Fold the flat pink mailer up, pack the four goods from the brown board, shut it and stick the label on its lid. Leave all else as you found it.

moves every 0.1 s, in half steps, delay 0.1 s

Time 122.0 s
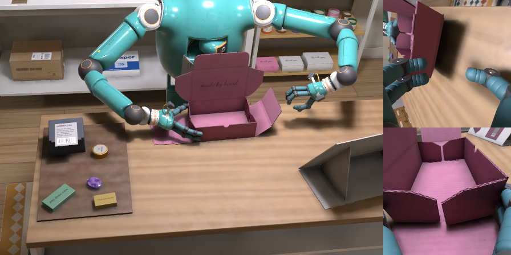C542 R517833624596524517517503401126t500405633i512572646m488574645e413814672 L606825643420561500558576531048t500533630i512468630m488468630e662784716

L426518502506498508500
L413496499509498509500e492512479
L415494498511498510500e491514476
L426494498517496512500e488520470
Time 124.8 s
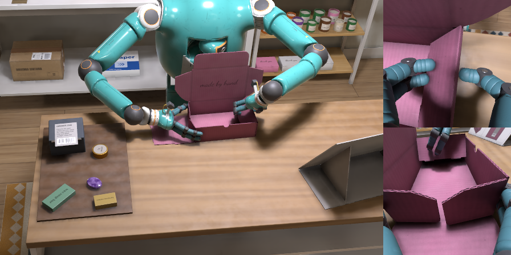C542 R517833624596524517517503401126t500406633i512573646m488575645e413814671 L566834644478582553596510525033t500524628i512477629m488469630e627786670

L511518504514510487500
L511516504511504495500e488502493
L512514503509500500500m500502500e496498497
L512512501509500500500t500499500m500502500e497498499
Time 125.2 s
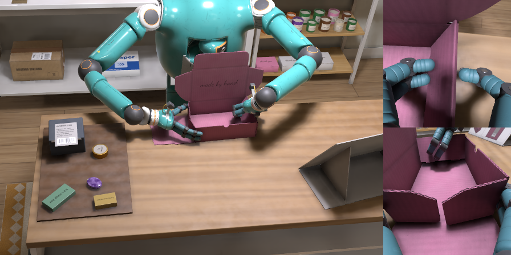C542 R517833624596524517517503401126t500405633i512573646m488575645e413814671 L568836645485578560598503521033t500524628i512476629m488470630e623786668

L509510500t500498500i500502500m500503500e497496499
L506508499503500501500t500498499i500503500e500492500
Lt500497499m500504500
Lt500497499i500504499m500504499
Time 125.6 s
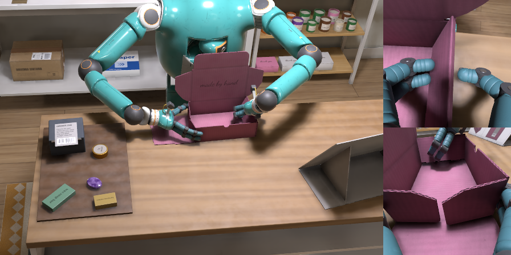C542 R517833624596524517517503401126t500406633i512573646m488575645e413814672 L568837645485577562598503521030t500521628i512477630m488471630e622785667

Lt500497499i500505499m500505499
Lt500497499i500505499
Lt500497499i500505498m500506498
Lt500497499i500506498
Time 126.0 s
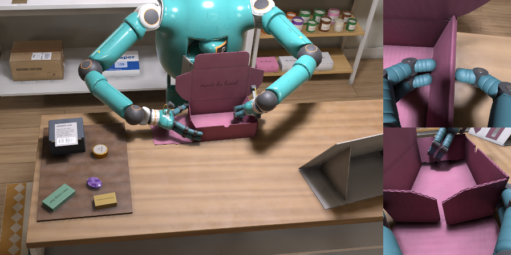C542 R517833624596524517517503401126t500406633i512573646m488575645e413814672 L568837645485577562598503521025t500518627i512479629m488473630e622785667

Lt500497499i500506498m500506498
R500500500500500500500 L502500499500500500500t500497499i500507498m500507498
Lt500496499i500507498m500507498
Lt500495499i500507498m500507498
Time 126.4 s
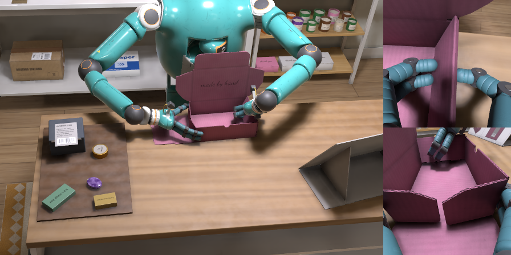C542 R517833624596524517517503401126t500406633i512573646m488575645e413814672 L568837645485577562598503521022t500517627i512481629m488475630e622785667

Lt500494498i500508498m500507498
Lt500493497i500508497m500508498
Lt500493496i500509496m500509497
Lt500492496i500510496
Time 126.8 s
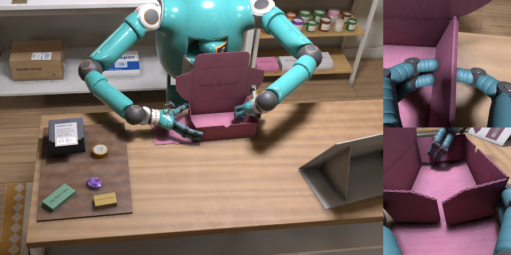C542 R517833624596524517517503401126t500406633i512573646m488575645e413814672 L568837645485577562598503521020t500516627i512481630m488477630e622785667

Lt500491496m500509497
L503502501i500511495
L504504503t500490495m500510496
L504506503503500501500t500490495i500512495m500511496
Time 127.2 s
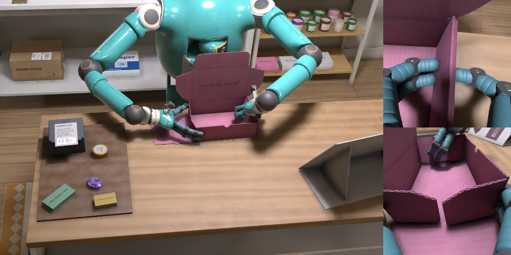C542 R517833624596524517517503401126t500406633i512573646m488575645e413814672 L568837645484577562598503521019t500515627i512482630m488477630e622785668

hold
Lt500490494i500513493m500511495
L502504504
Lt500489494i500514493m500512495
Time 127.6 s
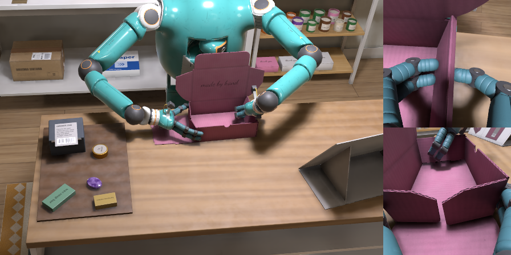C542 R517833624596524517517503401126t500406633i512573646m488575645e413814672 L569837645484576563598503521017t500514627i512482630m488478630e622785668

Lt500488494i500515493
Rt500523512i500474506m500489504 Lt500489494
Rt500508505i500490503m500496501 Li500514493
Rt500499499i500501500m500501500 Lt500490495m500511495
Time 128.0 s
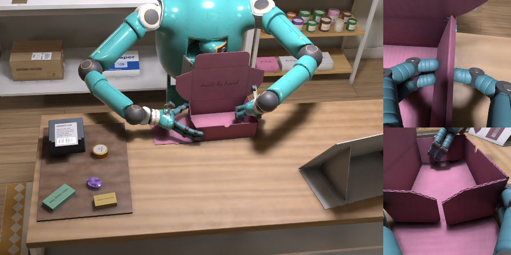C542 R517833624596524517517503401126t500405633i512574645m488576645e413814672 L569837645484576563598503521017t500514627i512482631m488478630e622785668

Rt500498498i500502500m500502500 Li500513493
Rt500497498i500502500m500503500 Lt500491496m500510496
Rt500497497i500503499m500503499 Li500512494
Rt500492492i500517488m500515489 Lt500492496m500509496
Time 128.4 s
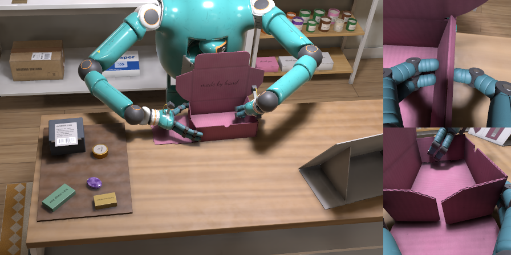C542 R517833624596524517517503401126t500402630i512577645m488579644e413814672 L569837645484576563598503521016t500514627i512482631m488479630e623785668

Rt500494494i500522486m500520487
Rt500497496i500518488
Rt500501501i500509494m500509494 Lm500508496
Rt500504503 Lt500493497i500511494m500508497
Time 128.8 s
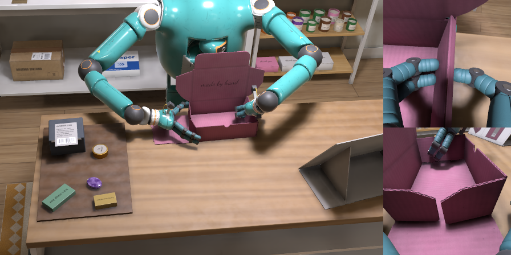C542 R517833624596524517517503401126t500397625i512597632m488598632e413814672 L569837645484576563598503521016t500514627i512482631m488479630e623785668

Rt500504503
hold
hold
Rt500501501
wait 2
Lm500507497
hold
R501498502
hold
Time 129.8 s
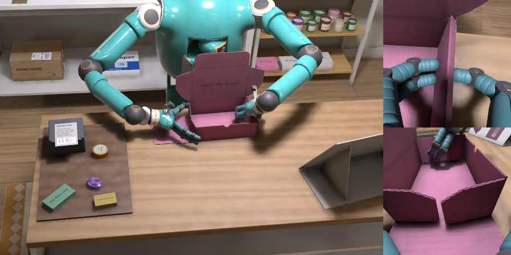C542 R517833624596524517517503401126t500402629i512598632m488598631e413814672 L569837645484576563598503521016t500514627i512482631m488479630e623785668

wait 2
Lt500496498i500507496m500504498
Lt500499500i500501500m500501500
Lt500501500i500499500m500499500
Li500499500m500499500
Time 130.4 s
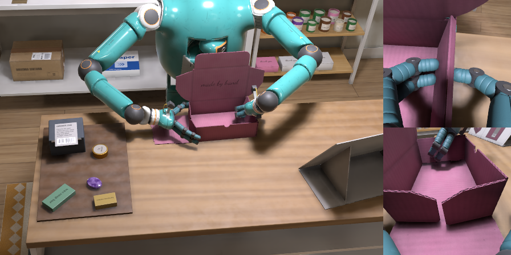C542 R517833624596524517517503401126t500402629i512598632m488598631e413814672 L569837645484576563598503521017t500514627i512482631m488478630e623785668

Lt500501500
hold
hold
L500504500t500500501i500503499m500503499
Lt500493498i500509496m500508497
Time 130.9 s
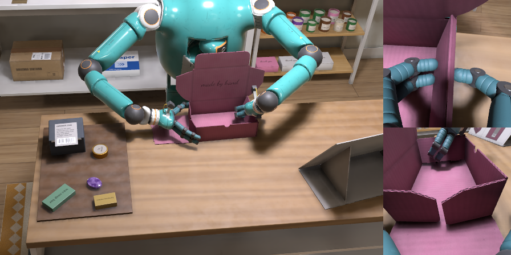C542 R517833624596524517517503401126t500402629i512598632m488598631e413814672 L569837645484576563598503521019t500515627i512481631m488477630e623785668

L500506500t500487493i500514493m500514494
Lt500485491i500514493m500514494
L500504500t500486492
Li500513493
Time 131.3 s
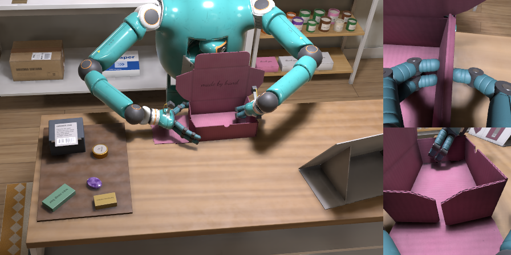C542 R517833624596524517517503401126t500402629i512598632m488598631e413814672 L569838645484576563598503521013t500512626i512484630m488481629e623786668

Lt500487493i500514493m500512495
hold
hold
hold
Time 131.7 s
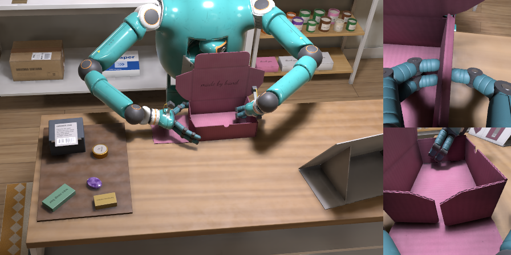C542 R517833624596524517517503401126t500402629i512598632m488598631e413814672 L569838645484576563598503521012t500512626i512484630m488482630e623786668

hold
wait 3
R498500510t500505504i500494503m500491505 Lt500493497i500507497m500506498
R498500519m500489507 Lt500501500i500501500m500501500
R498500514t500505504i500494503m500495503 Lt500502500i500499500m500499500
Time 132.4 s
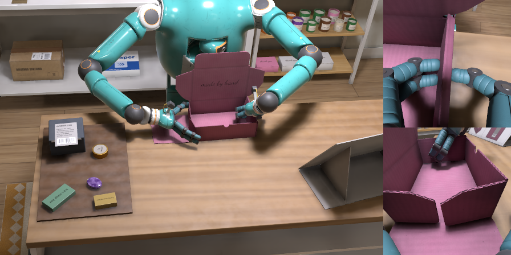C542 R517833626596524517517503401126t500404631i512595633m488594634e412814673 L569838645484576563598503521012t500512627i512484630m488482630e623785668

R498500505t500504504i500495504m500496503 Lt500503500i500497500m500497500
Rt500504503 Lt500504501i500496500m500496500
Rt500504504i500497503 Lt500509502i500493500m500493500
Rt500506503i500496502m500494503 Lt500509502i500493500m500494500
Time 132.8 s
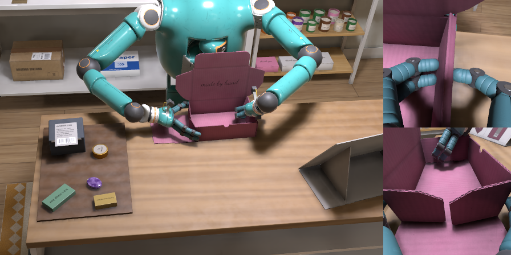C542 R517833627596524517517503401126t500409635i512589637m488589638e411814673 L569838645484576563598503521020t500516627i512481630m488478630e623786668

Rt500511506i500491504m500489505 Li500495500m500494500
Rt500510505i500492504m500491505 Lt500504501i500498500
Rm500492504
Rt500509505i500494503m500491505 Li500501500
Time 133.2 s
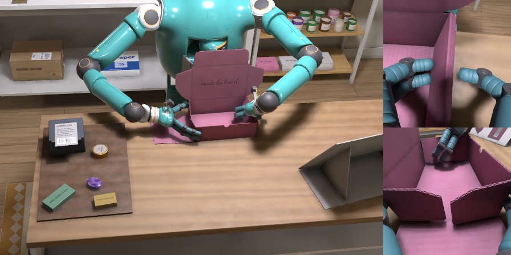C542 R517833627596524517517503401126t500413637i512585639m488585640e411814673 L569838645484576563598503521034t500524629i512475630m488471630e623786668

Rt500507504i500495502m500491504 Lm500501500
hold
Rt500505503i500497502m500494503 Lt500504500i500497500m500498500
R502502499t500502501i500499501m500498501 L497500499t500505500i500496500m500497500
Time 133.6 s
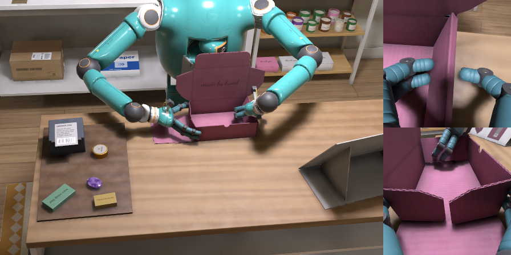C542 R517833627596524517517503401126t500414638i512584640m488584640e411814673 L569838645484576563598503521036t500526629i512475630m488470630e623786668

R503502496t500500499i500501500m500501500 L493500499
Rt500499499i500502499m500502499 L490500498m500498501
Rt500498499i500502498m500503498 L490500498
hold
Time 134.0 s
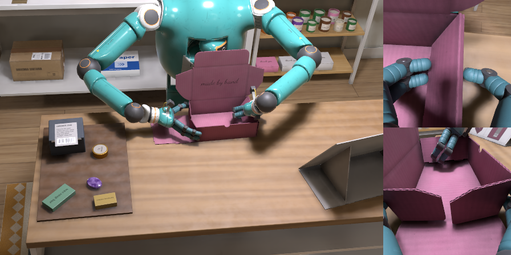C542 R517833627596524517517503401126t500411636i512586639m488586639e412814673 L567838645484576563598503521043t500530629i512472631m488467631e622786667

Rm500500499 L497498499
Lm500501500
Rt500502501 L500500500
Rt500503501 Lm500502499
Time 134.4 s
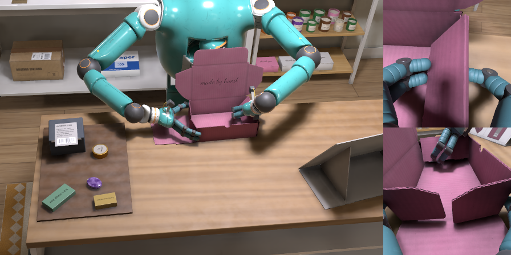C542 R517833626596524517517503401126t500409635i512587637m488587638e412814673 L567837645484576563598503521044t500530629i512472631m488467631e621786667

Lm500503499
hold
Rt500502501m500499501
Lm500503499
hold
Lm500503499
L501500502
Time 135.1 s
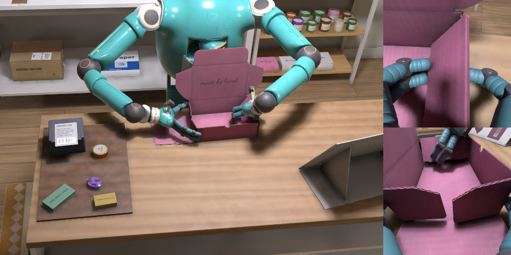C542 R517833626596524517517503401126t500411635i512588637m488588638e412814673 L567838645484576563598503521043t500530629i512472631m488468630e621786667

Ri500498501 Lm500503500
Lm500503500
Rm500499501
hold
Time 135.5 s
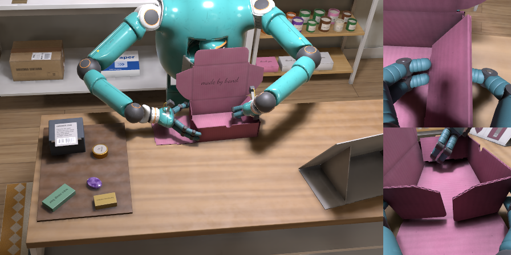C542 R517833626596524517517503401126t500411636i512587637m488587638e412814673 L567838645484576563598503521042t500530629i512472631m488469631e621786667

Rt500499499i500501500m500501499
R500504500505500502500
R500506500510500502500 Lm500501500
R500508500512500503500t500499499m500501499
R500508500512500501500i500499500
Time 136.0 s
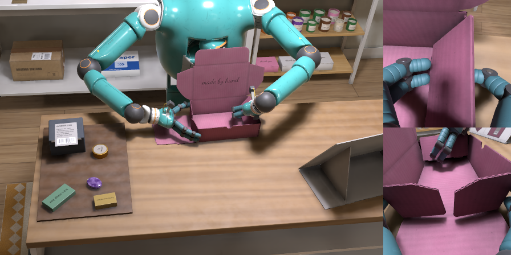C542 R517834626595524518516507402126t500410634i512589636m488588637e412814672 L567838645484576563598503521042t500530629i512472631m488470631e621786667

Rt500499500
Lm500500499
Lm500499500
Lt500499500
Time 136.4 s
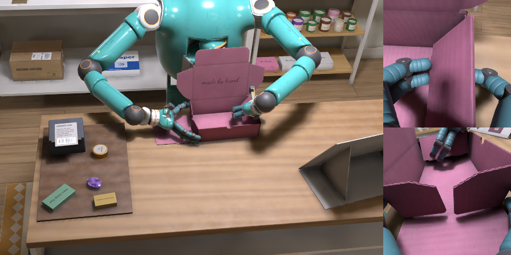C542 R517835626595524519516511402126t500408634i512589636m488589637e413814672 L567838645484576563598503521042t500530629i512472631m488470630e621786667

hold
hold
Rt500499500i500502499m500502499 Li500505500
Ri500503499
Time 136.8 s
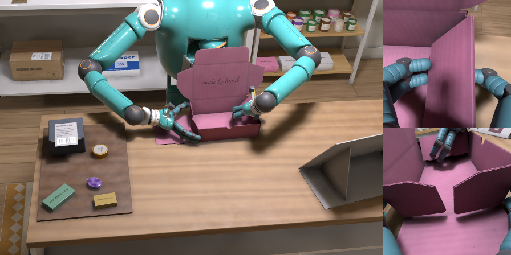C542 R517835626595524519517511402126t500408634i512589636m488589637e413814672 L567838645484576563598503521043t500530629i512472631m488468631e621786667

Li500505500
Ri500501500 Lt500495499i500503499m500504499
Lt500488496i500508497m500510497
Lt500482492i500513494m500515495
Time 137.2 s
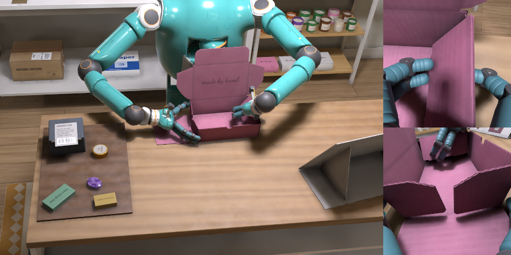C542 R517835626595524519516511402126t500407634i512592635m488590636e413814672 L567838645484576563598503521039t500528629i512476631m488470630e621786667

L502500499t500484493i500512494m500514495
Rt500501500 L503500501t500486494i500511495m500512496
Ri500498501 L504500500t500488496i500510497
L504500500t500488496i500511497m500509498
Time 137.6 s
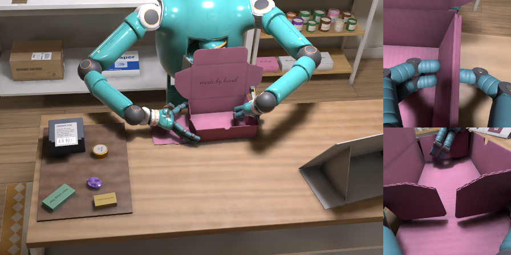C542 R517835626595524519516511402126t500408634i512593635m488591635e413814672 L567838645484576563598503521017t500517626i512484627m488481627e622786667

Ri500500499 L504500500500500500500t500488495i500512496m500509498
Rt500502502i500499501m500497502 L504500500t500487493i500514494m500511497
Rt500506504i500496503m500494504 L505500502t500486493i500515493m500511496
Rt500508505i500494504m500492504 L505502502t500486492i500515492m500511495
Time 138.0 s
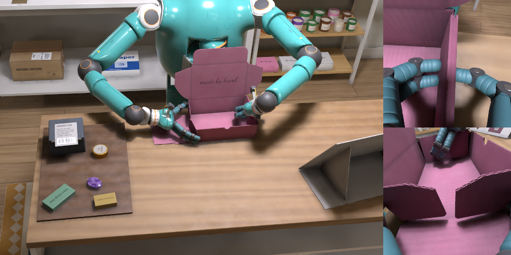C542 R517835626595524519516511402126t500408634i512592634m488591636e413814672 L568838645485576563598503521013t500515627i512486629m488483629e622786667

Rt500506503i500496503m500495503 L505502502t500486493i500515493m500510496
Rt500504503i500496502 L504500500t500487493i500515492m500509497
Rt500503502i500498501m500497502 L504500500i500515492
Rt500501501m500497502 Lt500487493i500516491m500509496
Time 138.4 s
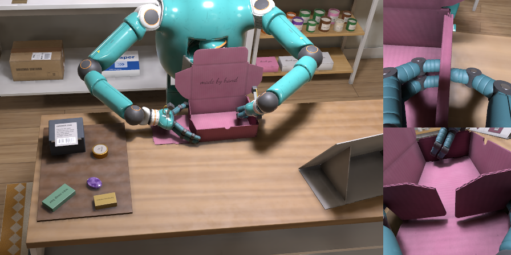C542 R517835626595524519516511402126t500409635i512591635m488590637e413814672 L569838645485576563598502521005t500510627i512489629m488488628e623786668

Ri500499500m500498501 Li500517491m500510496
hold
Rt500501501m500498501 Lt500487492i500518489m500510495
hold
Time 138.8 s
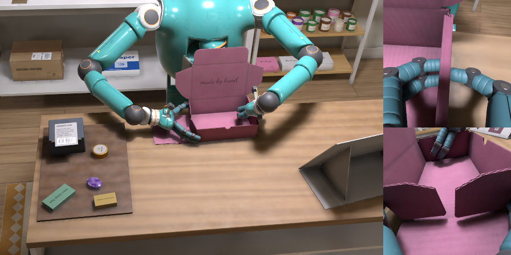C542 R517835626595524519516511402126t500408635i512591635m488590636e413814672 L570838645485576563598502521004t500510628i512489630m488489629e623786668

Rm500499501
Rt500501501
Rt500501500
Ri500500501
hold
L500500500500502500500t500488493i500516490m500508496
Rt500501501 L501500502504506494500t500490495i500514491m500507497
L501502502507508492500t500491496m500505498e476488487
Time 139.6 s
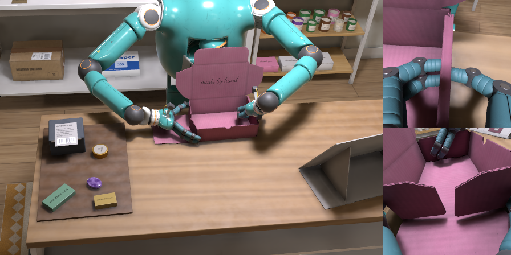C542 R517835626595524519516511402126t500408634i512592636m488590637e413814672 L570838646487576564598500519004t500510628i512489630m488489629e622786667

Ri500500499 L501506502511506495500t500492496m500504498
L501508502512504501500t500493496i500513491e482498491
L501514502514502502500m500503498
L503518501516502501500t500494497m500503499
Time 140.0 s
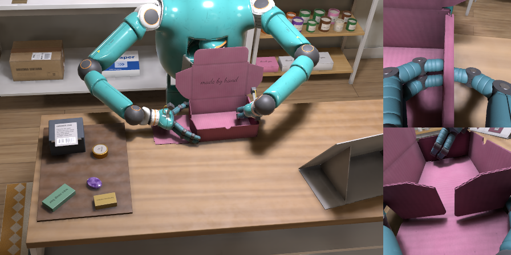C542 R517835627595524519516511402126t500408635i512591635m488590637e413815672 L570838646490573568599498517004t500510628i512489630m488489629e619784666

L501522502519502502500t500492495i500509495m500504497
L501526502521500503500t500493495e472520489
L501526502523502502500e470516488
Rm500498501 L503528501i500509496m500504498e470520488
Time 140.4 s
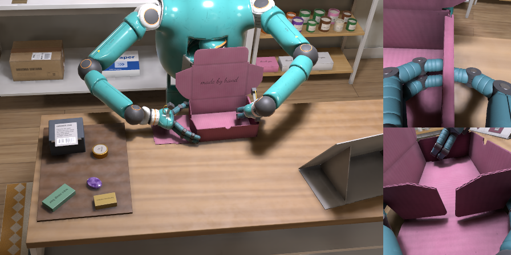C542 R517835627595524519516511402126t500409635i512592635m488590636e413815672 L570838646490572569599498516004t500511628i512489631m488489629e617782665

L503528501523500502500
L503528501525500501500
hold
hold
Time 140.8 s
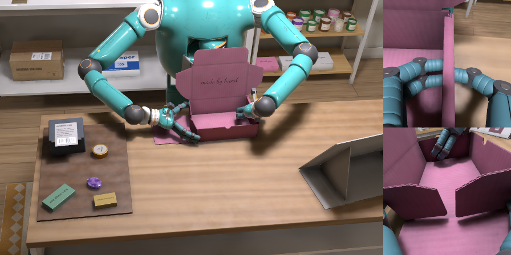C542 R517835627595524519516511402126t500409635i512592635m488590636e413815672 L570838646490572569599499516005t500511628i512489631m488489629e617782665

L503530501528500502500
L503532501529500501500
L503534501531502501500
hold
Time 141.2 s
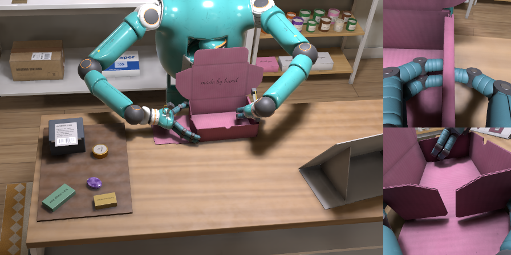C542 R517835627595524519516511402126t500409635i512592635m488591636e413815672 L570838646490571570599499516005t500511628i512489631m488489629e617782665

L503536501531500501500
hold
hold
hold
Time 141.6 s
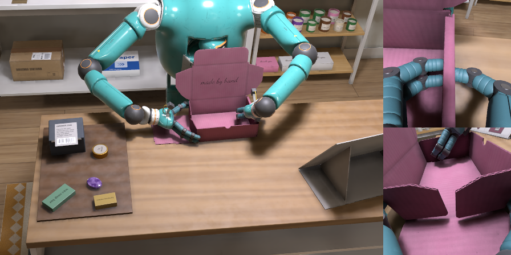C542 R517835627595524519516511402126t500409635i512592635m488591636e413815672 L570838646489571569599499517005t500511628i512490631m488489629e617782665

R476498487t500496496i500503498m500504497 L504528503525502501500
R449492482t500489491i500511494m500513491 L504522503521502501500
R432482477t500490491i500512493 L503520501521500501500
R426468475t500493494i500508495m500508495e478484515
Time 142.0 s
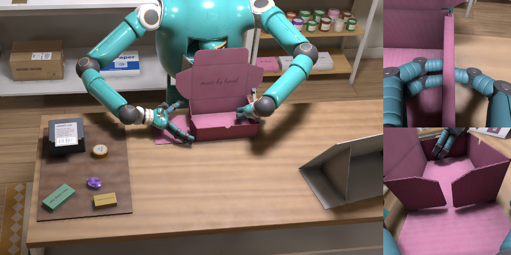C542 R508832625595524519516511402126t500401628i512601630m488600630e409812675 L570838646490572569599499517005t500511628i512489631m488489629e618782665

R422456471e484488512
R423452468e488488508 L503520501
R451468477e495490503
R484490490e500496500
